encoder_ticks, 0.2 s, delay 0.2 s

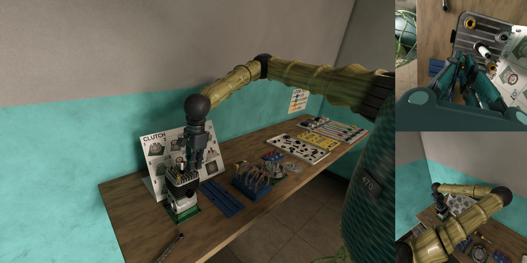R joints 98 58 71 125 86 77 -160, 594 -227 232, 1 0 -100, 73 -68 0, 8. Torso joints 812. Base. Camera 453 347 642, 21 -89 -41, -97 -24 4
3162,2704,2855,3469,3027,2928,224,8,812,0,0,2048

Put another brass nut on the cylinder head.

3152,2704,2860,3468,3022,2931,709,0,811,0,0,2048
